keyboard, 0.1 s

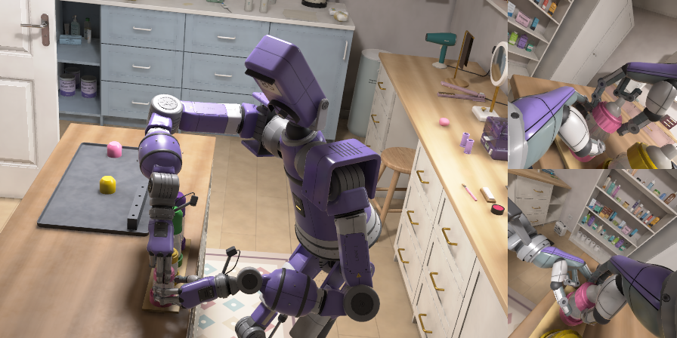R -127 1055 1425, 0 100 0, 5 0 -100, 47, tips 14 15 124, 24 78 125, 7 77 125, -10 41 58. L -122 1098 1421, -82 31 49, 51 0 86, 49, tips 15 -14 124, 24 -78 125, 6 -78 125, -10 -43 56. Base. Camera 1155, 5 46 89, 99 -10 0

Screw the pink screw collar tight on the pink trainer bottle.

R> f1 e9 x15 ring 0 1 -1 L> x15
